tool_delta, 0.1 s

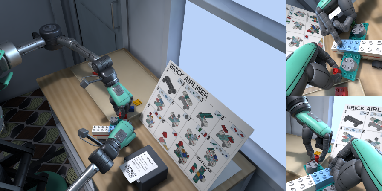R -86 792 657, -9 70 71, 70 -47 54, 0, tips 21 44 80, 18 47 124, 6 44 75, -10 40 66, -22 39 60. L -93 807 732, 2 100 1, -69 0 72, 3, tips 16 -33 125, 16 -58 126, 7 -45 63, -10 -43 56, -22 -42 51. Base. Camera 1717, 0 69 72, 100 0 0

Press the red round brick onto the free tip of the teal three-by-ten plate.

R499500501t500501500i500501500m500500500r500500500l500500500 L501501502500500500497t501484495i503515495m500500500r500500500l500500500 B500500500
